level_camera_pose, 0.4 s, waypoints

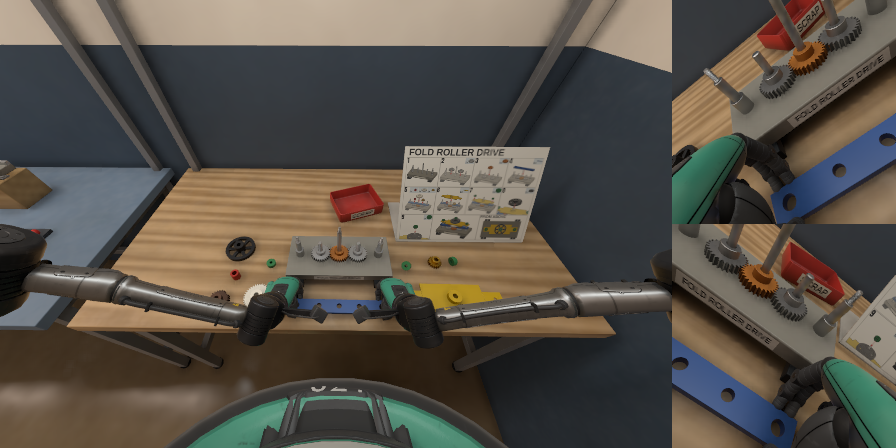R 124 590 233, -5 100 0, 1 0 100, 31, tips 15 22 124, 24 68 125, 6 68 125, -10 40 63, -21 39 57. L -107 590 237, 5 100 0, -2 0 -100, 31, tips 15 -24 124, 23 -70 125, 7 -70 125, -10 -40 61, -21 -39 55. Base. Head 0 47. Camera 604, 0 75 66, 100 0 0
R531648308495600500501500600031t500500500i500500500m500500500r500500500l500500500 L473647309505600500498500400031t500500500i500500500m500500500r500500500l500500500 B500500500 E500500

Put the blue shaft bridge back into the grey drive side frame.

R531645308495600500501500600017t501516496i499491498m499491498r500501495l501501497 L473645309505600500498500400017t501484496i499508499m500508498r500499496l500500498 E500499
